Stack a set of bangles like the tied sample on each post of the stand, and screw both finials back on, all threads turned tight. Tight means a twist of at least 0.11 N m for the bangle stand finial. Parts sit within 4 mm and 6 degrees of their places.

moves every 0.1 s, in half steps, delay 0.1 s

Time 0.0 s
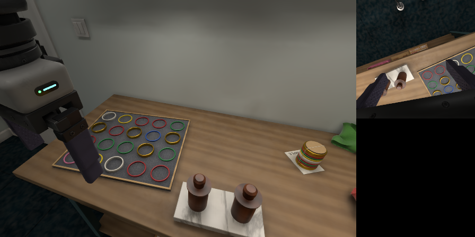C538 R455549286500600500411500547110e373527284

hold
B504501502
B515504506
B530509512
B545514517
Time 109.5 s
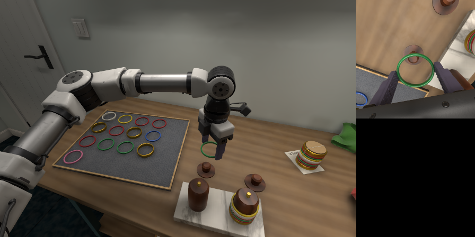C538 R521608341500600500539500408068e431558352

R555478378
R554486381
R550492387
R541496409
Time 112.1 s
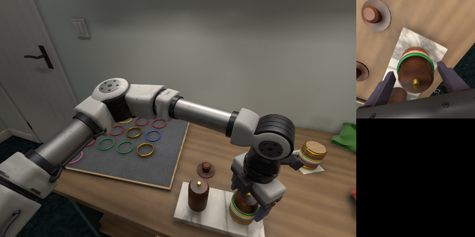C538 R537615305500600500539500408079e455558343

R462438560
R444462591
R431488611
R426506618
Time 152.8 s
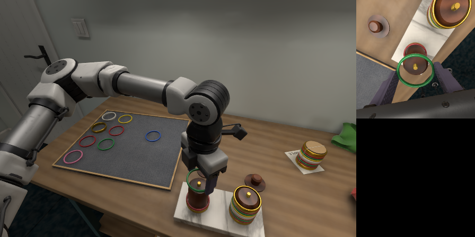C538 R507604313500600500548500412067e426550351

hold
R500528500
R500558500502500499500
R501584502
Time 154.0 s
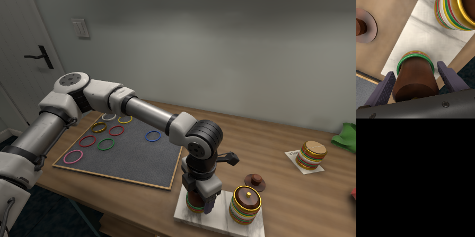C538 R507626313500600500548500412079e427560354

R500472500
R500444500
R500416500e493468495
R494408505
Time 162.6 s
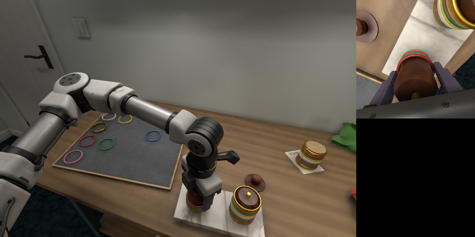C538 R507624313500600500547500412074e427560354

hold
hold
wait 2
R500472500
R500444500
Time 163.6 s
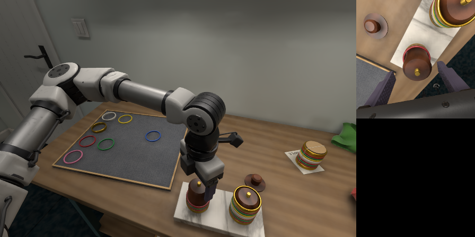C538 R506608315500600500547500412079e425553352

R416488594
R411504601
R412514602e392532496
R411520601
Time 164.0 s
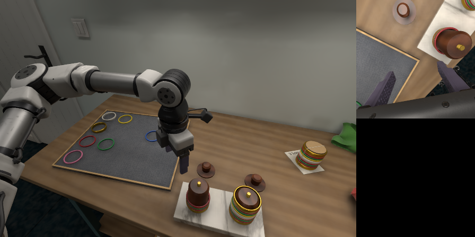C538 R487606335501600500546500411079e399555353

R411522601501502502500
R411522601
R413522600
R411524601500502500500
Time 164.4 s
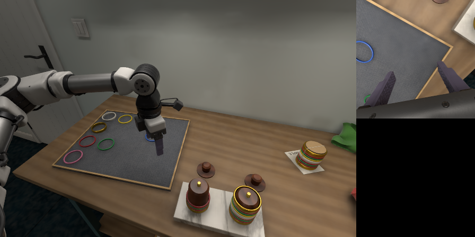C538 R472610353500600500545500411079e385560350

R411524601
R410524599
R413522600
R413522600501502502500
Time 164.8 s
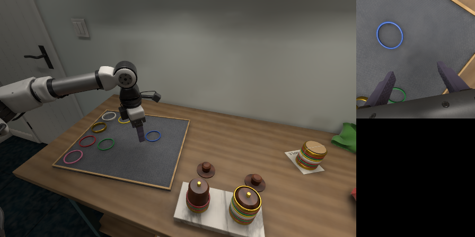C538 R454614373501600500544499410079e370564345

R411522601e471524485
R410522599e476520487
R413524600e485516492
R413522600e495512498
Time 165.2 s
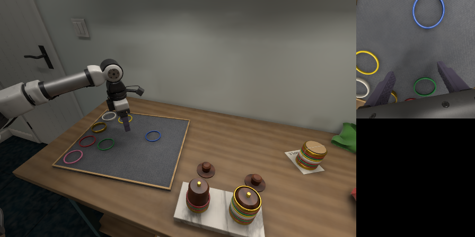C538 R434620396500600500543500410079e363569341

R413522600500502500500
R413522600
R416522598
R422520591503502501500
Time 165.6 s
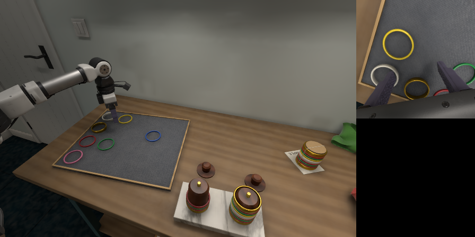C538 R419624413500600499542499409079e364571342

R438516574
R454512553
R478506528
R493500512
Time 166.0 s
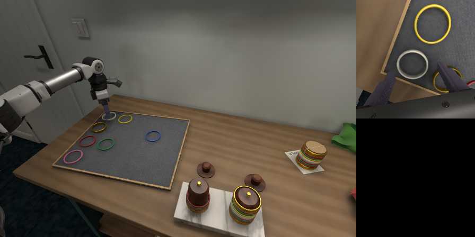C538 R407627427500600499542499409079e369573345

hold
hold
R502500499
R502510499
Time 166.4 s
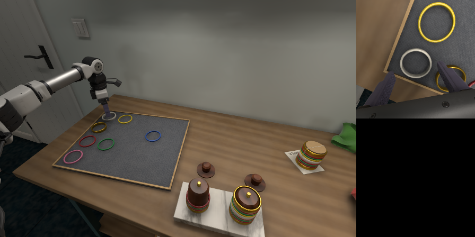C538 R406627427500600500542500409079e369573345

R503528501
R503542501
R501542502
R500532500
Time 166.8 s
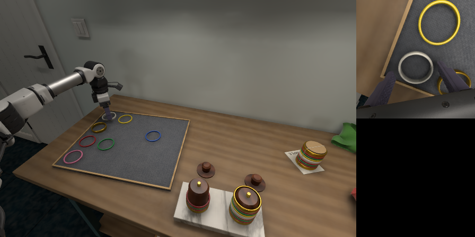C538 R407634427500600500542500409079e369576345

hold
hold
hold
R500500500500500500482
hold
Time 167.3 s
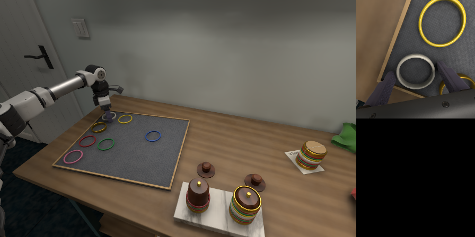C538 R407636427500600500542500409079e369577345

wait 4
R500500500500500500492
hold
hold
R505474496
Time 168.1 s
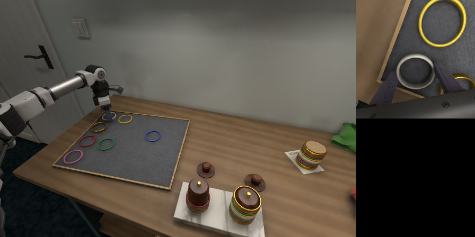C538 R407636427500600500542500409068e369577345

R511450486
R536440459
R560450431
R580464413
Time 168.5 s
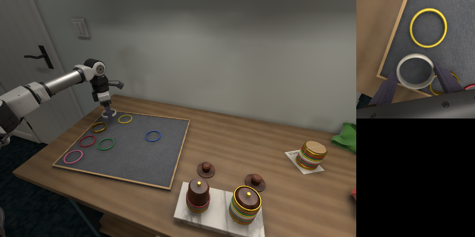C538 R411627422500600501542501409068e367573344

R587472403
R589478399e487498491
R589476399e496496497
R589478399
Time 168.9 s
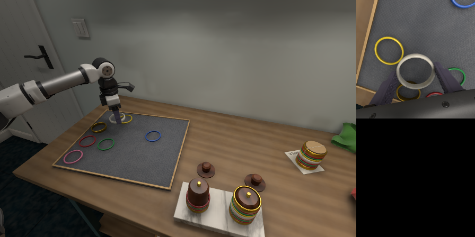C538 R430620400500600501542501409068e363570341

R591478399
R591476399
R589476399
R591476399
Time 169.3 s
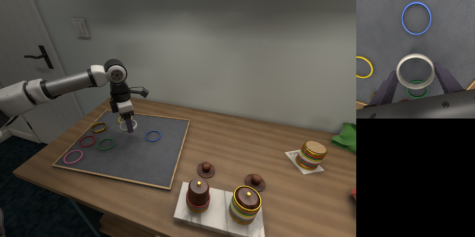C538 R446616383500600501542501409068e365567342

R592478400
R592478400
R589476399
R589476399
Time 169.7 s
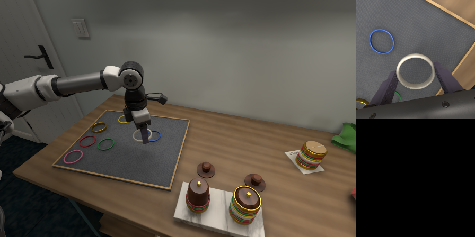C538 R464612363500600500542500409068e374563347

R589476399
R590478401e589480524
R589476399499500498500
R589480399
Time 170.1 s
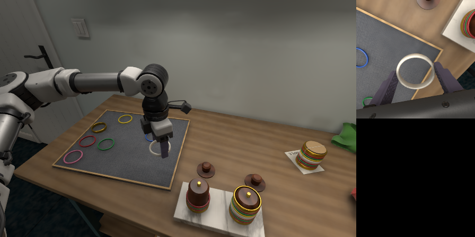C538 R481607343500600500542500409068e390558351

R587484400
R587490403
R582494407
R566498426
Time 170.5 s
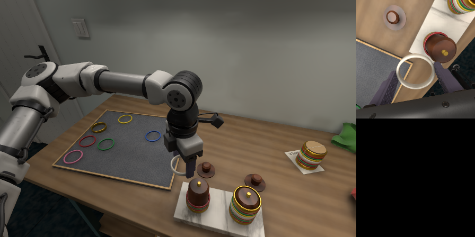C538 R499604323500600500542500409068e412552353

R547500446
R525500473
R508500489
hold
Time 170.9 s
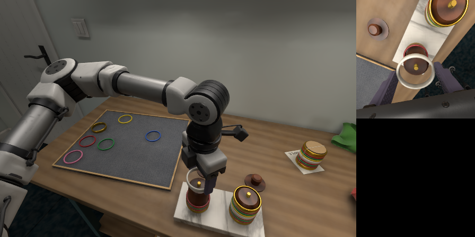C538 R507604313500600500542500409068e426550351

R500500500
hold
R500514500
R498536501
R498558501
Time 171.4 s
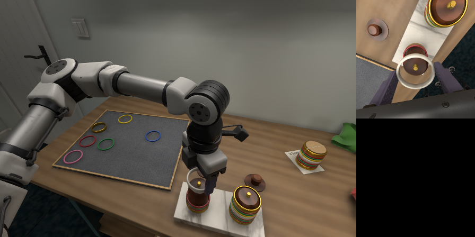C538 R507604313500600500542500409068e426550351

R501572502e503538510
R501572502e504540509
R500560500
R500536500502500499511
